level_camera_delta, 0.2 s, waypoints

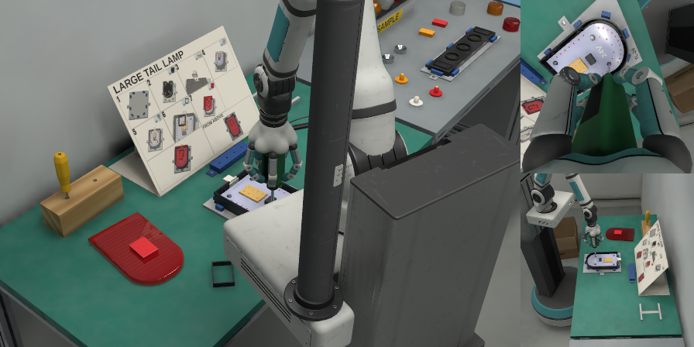R 41 979 1244, 0 100 3, -57 3 -82, 38, tips 0 -28 146, 28 -11 146, 15 22 145, -9 25 144, -23 -4 145. Base. Camera 1140, 1 62 79, 100 -2 0

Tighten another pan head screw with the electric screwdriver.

R500500499500489500485t500523488i472518482m480480484r505471485l529499483
